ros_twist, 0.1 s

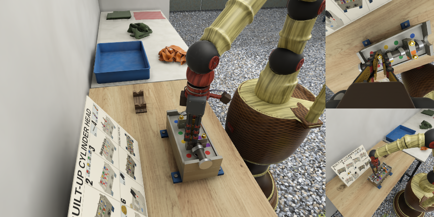R 521 249 160, 0 0 -100, -36 -93 0, 13. Base. Camera 713 703 659, -16 -76 -63, -98 19 1

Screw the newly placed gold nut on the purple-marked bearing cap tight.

twist: {linear: {x: 0.005, y: 0.003, z: 0.001}, angular: {x: -0.01, y: 0.01, z: -1.91}}
gripper: {position: 0.000}
cmd_vel: {linear: {x: 0.000, y: 0.000}, angular: {z: 0.00}}
